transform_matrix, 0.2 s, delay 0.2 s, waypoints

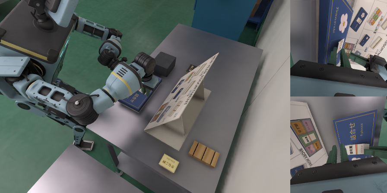R 601 -184 945, 2 1 -100, -88 48 -1, 12. L 537 -91 914, 76 -42 -49, 42 -26 87, 12. Base. Camera 622 -759 1677, -3 60 -80, 100 4 0
right matrix: -0.482 -0.876 0.020 0.601 -0.876 0.482 0.014 -0.184 -0.022 -0.011 -1.000 0.945; gripper: 0.012
left matrix: 0.496 0.418 0.761 0.537 0.868 -0.265 -0.420 -0.091 0.026 0.869 -0.494 0.914; gripper: 0.012
base: 0.000 0.000 0.000

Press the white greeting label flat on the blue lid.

right matrix: -0.473 -0.881 0.021 0.601 -0.881 0.473 0.016 -0.182 -0.024 -0.011 -1.000 0.945; gripper: 0.036
left matrix: 0.504 0.424 0.753 0.516 0.864 -0.268 -0.427 -0.082 0.020 0.865 -0.501 0.934; gripper: 0.050
